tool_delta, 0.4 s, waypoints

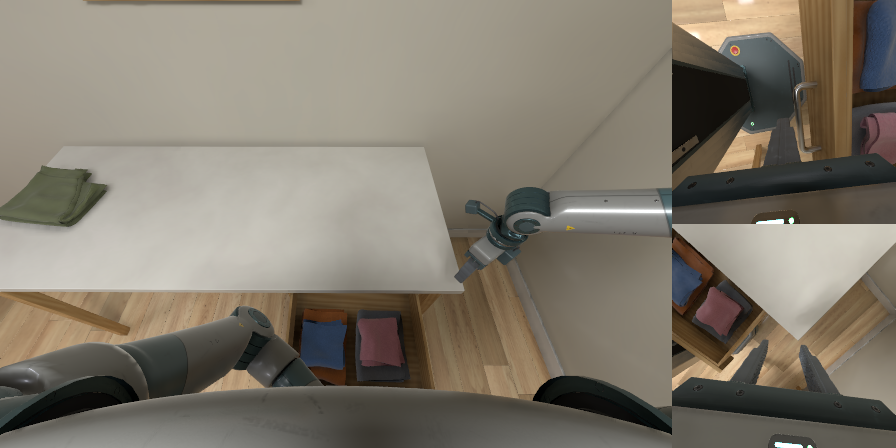R 353 647 298, -1 100 0, 83 1 55, 58. L 60 891 -59, -1 99 13, 0 -13 99, 0. Base. Head 0 55. Camera 1628, 0 82 57, 100 0 0

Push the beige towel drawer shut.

R499501500 L500499510499500500500 B500500500 E500500
